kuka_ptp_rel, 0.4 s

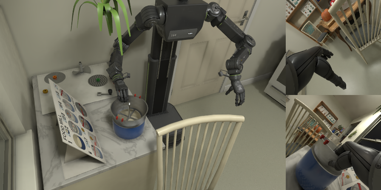R joints -36 23 35 114 81 -29 -48, 379 -441 134, 57 1 -82, 82 3 57, 0, tips 13 32 104, 18 43 106, 4 43 105, -10 45 102, -23 51 92. L joints 48 44 -66 107 28 -72 62, 533 159 133, 0 0 -100, -100 0 0, 81, tips 13 10 103, 18 -89 104, 3 -89 105, -11 -90 102, -24 -88 86. Torso joints 814. Base. Camera 1179 -667 898, -70 28 -65, 33 94 6

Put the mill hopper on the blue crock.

R: PTP_REL {A1 -0.13, A2 -0.09, A3 0.06, A4 0.31, A5 -0.26, A6 -0.03, A7 0.29}
R: GRIP(2.9)
R: SET_thumb({thumb_x -2.0, thumb_y -26.1, thumb_z 11.0})
R: SET_index({index_x 2.3, index_y 14.8, index_z 6.1})
R: SET_middle({middle_x 0.1, middle_y 8.1, middle_z 3.4})
R: SET_ring({ring_x -0.3, ring_y 3.6, ring_z 1.1})
R: SET_little({little_x 0.1, little_y 4.3, little_z 0.6})
